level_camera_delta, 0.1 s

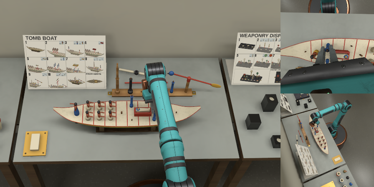R 143 1520 1020, 8 97 -25, -95 0 -30, 14. Camera 1696, 4 81 59, 100 -5 0

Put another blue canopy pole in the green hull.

R500504499500500500516
